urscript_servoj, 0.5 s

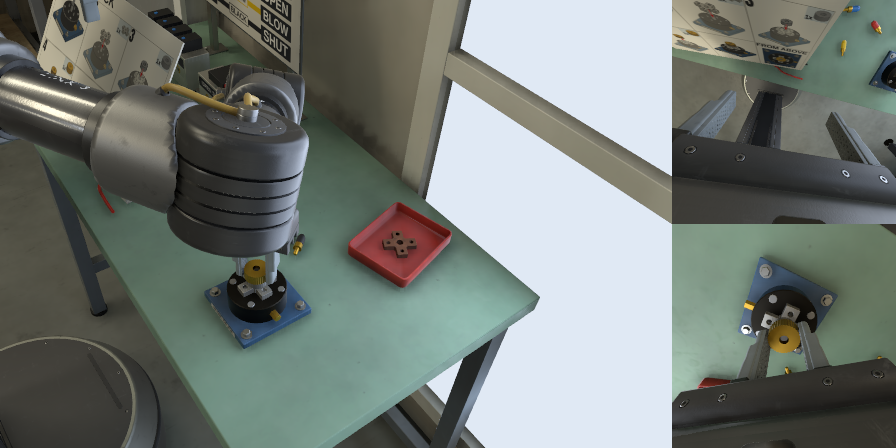R joints 93 68 -113 126 -73 -11 111, 364 -421 81, 0 0 -100, -57 82 0, 35. L joints 134 -3 -94 119 -60 34 -140, 314 -33 351, 0 0 -100, 0 -100 0, 110. Torso joints 807. Camera 53 -922 749, 49 53 -70, 78 -62 7
servoj([1.6297, 1.1884, -1.9808, 2.1959, -1.2702, -0.1882, 1.9384]) # right
rq_move(174) # right
servoj([2.3362, -0.0584, -1.6369, 2.0785, -1.0483, 0.5975, -2.4377]) # left
rq_move(0) # left
set_torso([0.807])

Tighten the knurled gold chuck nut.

servoj([1.5974, 1.1889, -1.9436, 2.1894, -1.2818, -0.1882, 2.8705]) # right
rq_move(139) # right
servoj([2.3332, -0.0581, -1.6390, 2.0807, -1.0476, 0.5931, -2.4373]) # left
set_torso([0.809])
